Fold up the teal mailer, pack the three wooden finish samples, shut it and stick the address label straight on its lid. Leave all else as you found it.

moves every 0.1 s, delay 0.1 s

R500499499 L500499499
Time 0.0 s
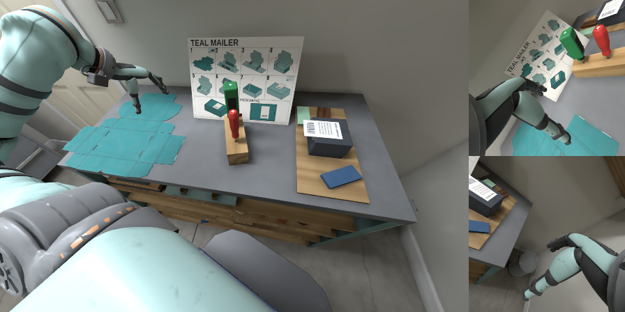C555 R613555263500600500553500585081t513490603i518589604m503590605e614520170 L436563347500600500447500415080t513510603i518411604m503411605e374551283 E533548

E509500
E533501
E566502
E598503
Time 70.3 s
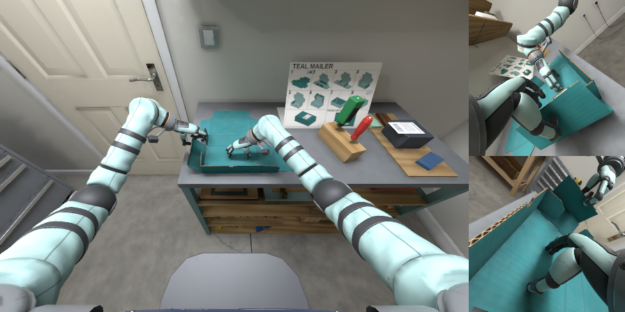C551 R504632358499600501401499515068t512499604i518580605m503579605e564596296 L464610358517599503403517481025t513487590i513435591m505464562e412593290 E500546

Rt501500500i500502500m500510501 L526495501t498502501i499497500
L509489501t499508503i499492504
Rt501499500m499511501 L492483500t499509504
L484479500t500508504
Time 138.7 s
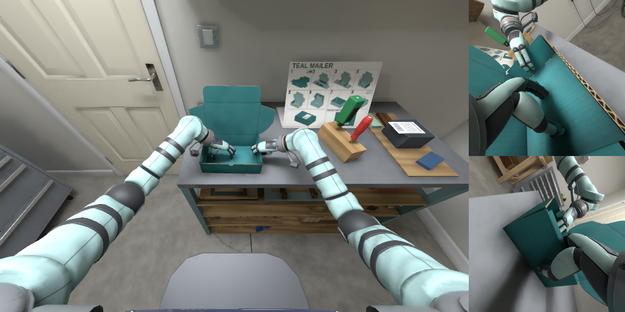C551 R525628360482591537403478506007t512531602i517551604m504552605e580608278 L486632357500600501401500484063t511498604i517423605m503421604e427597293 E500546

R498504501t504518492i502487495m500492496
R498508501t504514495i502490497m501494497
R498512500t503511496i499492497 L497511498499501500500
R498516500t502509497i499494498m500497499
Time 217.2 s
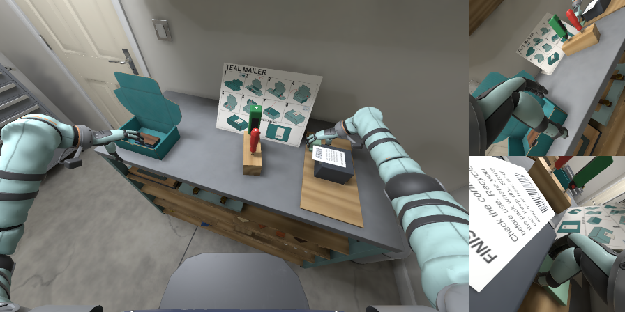C551 R591629370503599510405500531043t513512605i516568605m502568605e600580290 L413598336511598514437517424073t513503604i517419605m503418605e378591251 E500546

hold
R501488499
R503476499
R508465499
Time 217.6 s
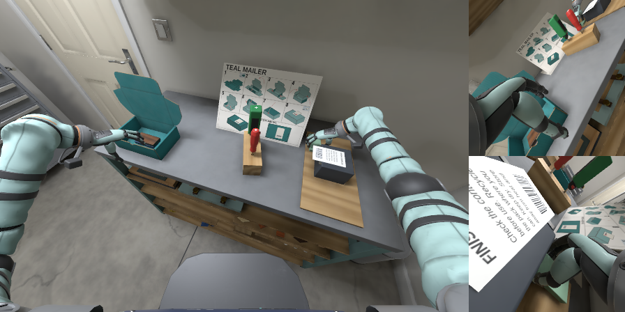C551 R591628370503599510405500531043t512512605i518568605m503569606e600580290 L413598336511598514437517424073t513503604i517419605m503418605e378591251 E500546

R512458498
R511456496500501501500
R506456493500503501500
R495459487500505502500
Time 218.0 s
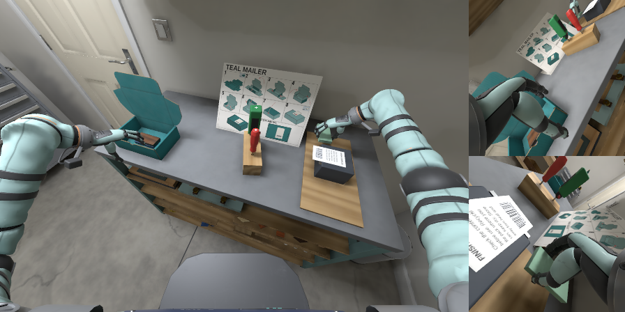C551 R595611370503599510405500532043t511512604i518568605m503569606e605573290 L413598336511598514437517424073t513503604i517419605m503418605e378591251 E500546

R483462481500507503500
R472465475499510503500
R464466470499511504500t505541484i499472492
R461467468499511505500
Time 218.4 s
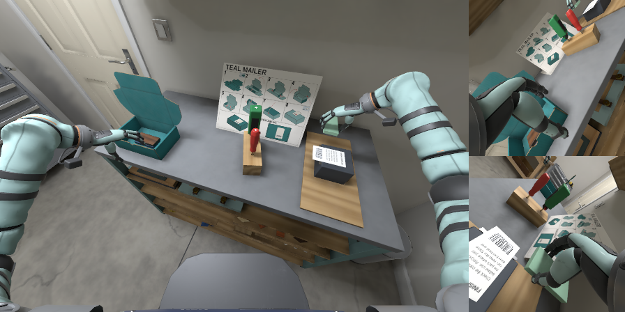C551 R588595363502599510409498542043t511512604i518567605m503569606e614571282 L413598336511598514437517424073t513503604i517419605m503418605e378591251 E500546

R461468469499512506500
R461468469500512506500
R461467469500512505500
R461467469499511505500
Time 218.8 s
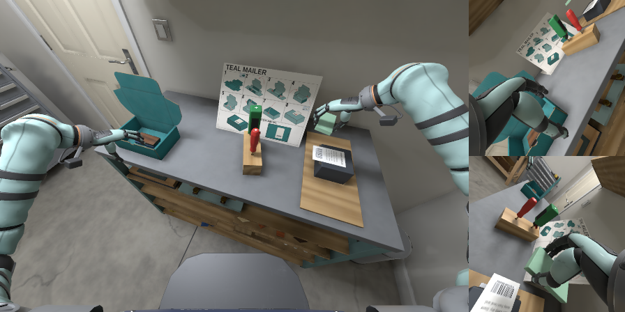C551 R571581350498599510419492558043t512512604i518568605m503569606e622567273 L413598337511598514437517424073t513503604i517419605m503418605e378591251 E500546

R461467469499511505500
R461467470500512505500
R464469472500511505500e498479508
R478480482499506504500
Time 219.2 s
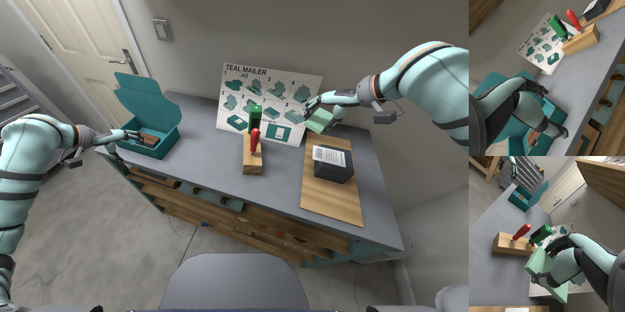C551 R554567336494599511431488572043t512512604i518568605m503569606e624556273 L413598337511598514437517424073t513503604i517419605m503418605e378591251 E500546

R493493493
R500498498500500501500
hold
R500498499t506541484
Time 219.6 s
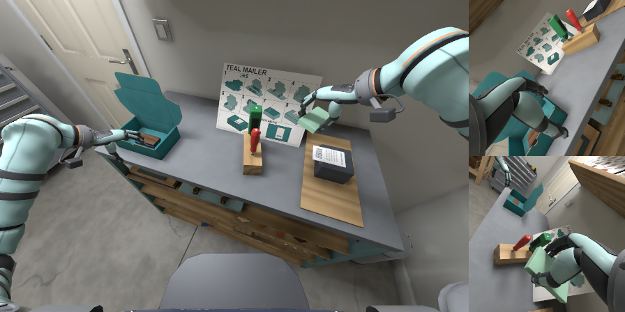C551 R549562332491599510436487576043t512512604i518568605m503569606e624553274 L413598337511598514437517424073t513503604i517419605m503418605e379591251 E500546

hold
B500504499
B501510497
B502517494
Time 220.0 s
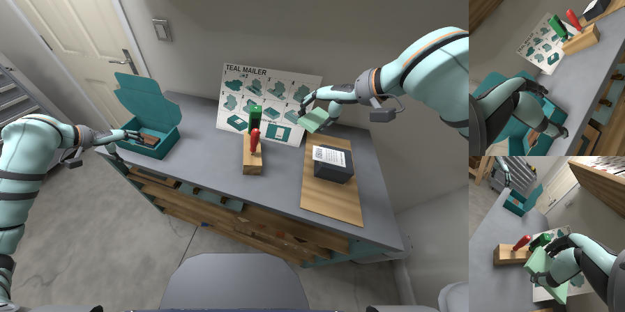C551 R548562332491599510436486575043t514512605i518568605m503569606e623553274 L413597337511598514437517424073t513503604i517419605m503418605e378591251 E500546

B502524492
B502532490
B503538488
B504544486
